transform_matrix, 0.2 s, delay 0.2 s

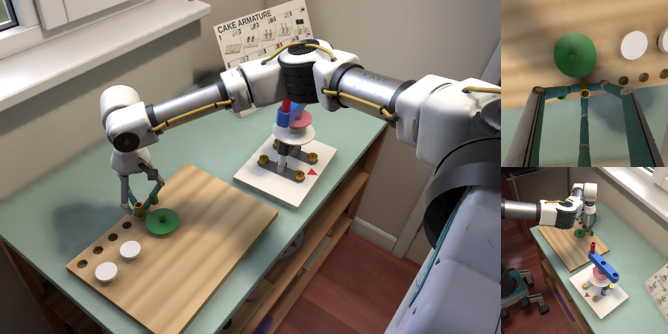R 656 -136 47, 0 0 -100, 61 79 0, 15, tips 0 -13 198, 13 7 199, -13 7 199. Base. Camera 86 277 830, 39 -62 -69, -81 -58 7
matrix: -0.792 0.610 0.001 0.656 0.610 0.792 -0.002 -0.136 -0.002 -0.001 -1.000 0.047; gripper: 0.015; thumb: 0.000 -0.013 0.198; index: 0.013 0.007 0.199; middle: -0.013 0.007 0.199
base: 0.000 0.000 0.000

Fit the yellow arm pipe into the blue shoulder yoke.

matrix: -0.792 0.610 0.001 0.655 0.610 0.792 -0.002 -0.137 -0.002 -0.001 -1.000 0.067; gripper: 0.001; thumb: 0.000 -0.004 0.196; index: 0.001 0.001 0.194; middle: 0.000 0.000 0.194
